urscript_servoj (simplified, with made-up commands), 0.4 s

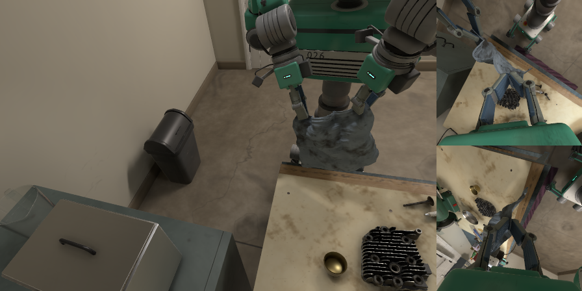R joints 170 -5 25 113 26 -33 -91, 442 -35 1079, 28 38 -88, -94 -6 -32, 3. L joints 154 5 33 85 -4 -77 82, 459 87 1139, -15 -20 -97, -79 61 0, 3. Torso joints 236. Base. Camera 951 67 1529, -56 -42 -71, -43 88 -19
right: servoj([2.9678, -0.0939, 0.4316, 1.9802, 0.4483, -0.5681, -1.5901])
right: rq_move(249)
left: servoj([2.6887, 0.0939, 0.5780, 1.4838, -0.0648, -1.3464, 1.4338])
left: rq_move(249)
set_torso([0.236])
set_base([0.000, 0.000, 0.0000])

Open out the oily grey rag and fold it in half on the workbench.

right: servoj([2.9683, -0.1151, 0.4563, 1.8813, 0.1766, -0.8309, -1.3469])
right: rq_move(255)
left: servoj([2.8313, 0.1532, 0.4937, 1.7731, 0.0717, -1.0965, 1.7001])
left: rq_move(255)
set_base([0.000, 0.000, 0.0002])
